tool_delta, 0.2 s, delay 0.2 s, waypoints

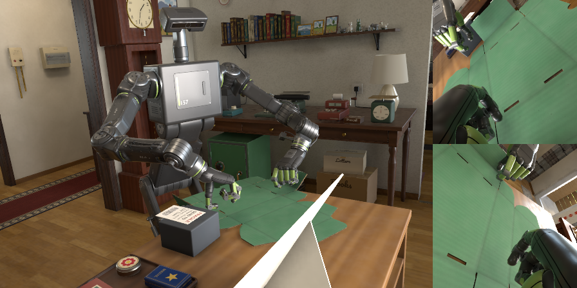R -5 446 980, 16 98 -15, 91 -9 40, 26, tips 16 19 106, 17 75 108, 7 43 74, -10 40 66, -21 40 59. L 209 477 1174, -2 99 -12, 78 9 62, 25, tips 16 -19 107, 17 -75 108, 6 -44 74, -10 -40 66, -21 -39 59. Base. Camera 490, -2 25 97, 100 7 0

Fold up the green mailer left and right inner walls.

R500500500500500500501t500500500i500500500m500500500r500500500l500500500 L497535498499496497501t500501501i500500500m500500499r500500500l501500499 B500500500
